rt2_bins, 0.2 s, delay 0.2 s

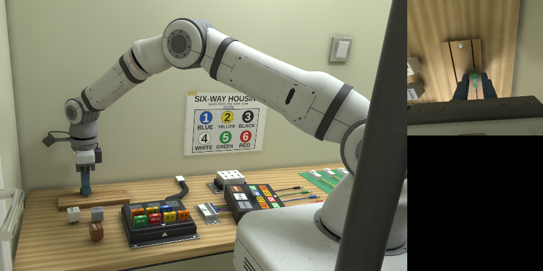R 584 453 34, -1 -1 -100, 100 0 -1, 24. Base. Camera -356 488 488, 89 -36 -30, -35 -93 7

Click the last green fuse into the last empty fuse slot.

0 128 128 128 128 128 128 255 128 128 128
